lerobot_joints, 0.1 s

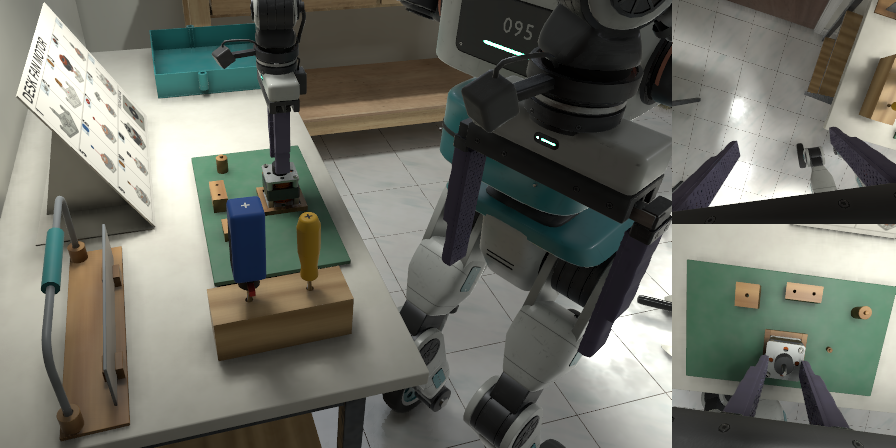R joints 114 72 -116 130 -86 83 -97, 338 -293 102, 0 0 -100, -45 -89 0, 44. L joints 130 39 -116 78 -61 97 -146, 505 270 302, 0 0 -100, 0 -100 0, 128. Torso joints 331. Base. Camera 875 441 652, -54 -59 -61, -75 66 3
{"right_j1.pos": 114.5, "right_j2.pos": 71.8, "right_j3.pos": -116.2, "right_j4.pos": 130.3, "right_j5.pos": -86.2, "right_j6.pos": 83.1, "right_j7.pos": -96.6, "right_grip.pos": 35, "left_j1.pos": 130.1, "left_j2.pos": 38.8, "left_j3.pos": -116.1, "left_j4.pos": 78.0, "left_j5.pos": -60.7, "left_j6.pos": 97.4, "left_j7.pos": -145.9, "left_grip.pos": 100, "t1.pos": 331.5, "forward.pos": 0.0, "left.pos": 0.0, "turn_left.pos": 0.0}

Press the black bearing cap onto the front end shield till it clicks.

{"right_j1.pos": 117.6, "right_j2.pos": 72.2, "right_j3.pos": -113.0, "right_j4.pos": 131.7, "right_j5.pos": -81.6, "right_j6.pos": 87.3, "right_j7.pos": -95.5, "right_grip.pos": 35, "left_j1.pos": 130.1, "left_j2.pos": 38.8, "left_j3.pos": -116.1, "left_j4.pos": 78.0, "left_j5.pos": -60.7, "left_j6.pos": 97.4, "left_j7.pos": -145.9, "left_grip.pos": 100, "t1.pos": 331.5, "forward.pos": -0.1, "left.pos": 0.0, "turn_left.pos": 0.0}
